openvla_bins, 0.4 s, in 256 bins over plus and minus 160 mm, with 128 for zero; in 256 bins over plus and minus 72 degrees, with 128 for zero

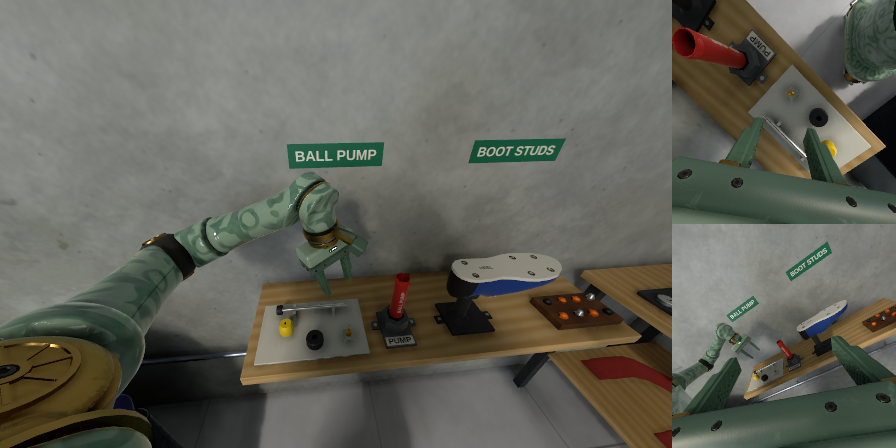R 405 194 -4, -19 -42 89, 93 22 30, 110. L 2 127 500, 20 82 53, -78 46 -41, 50. Head 35 31. Camera 562, 0 -86 -51

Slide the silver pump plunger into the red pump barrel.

128 128 128 128 128 128 255 135 148 174 145 52 104 107 128 128
